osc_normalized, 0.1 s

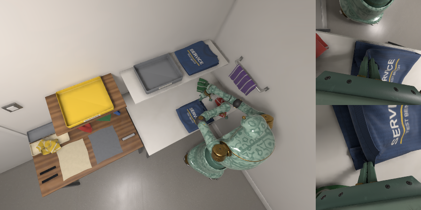R 577 -75 809, 1 29 -96, 5 96 29, 2. L 362 -68 808, 1 29 -96, 5 96 29, 6. Base. Camera 224 781 2344, 31 -26 -92, -50 -86 7

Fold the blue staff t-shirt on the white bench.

[-0.001, -0.013, -0.054, 0.020, -0.001, 0.000, 0.97, -0.001, -0.018, -0.045, 0.025, 0.000, 0.000, 0.86, 0.000, 0.000, 0.000]
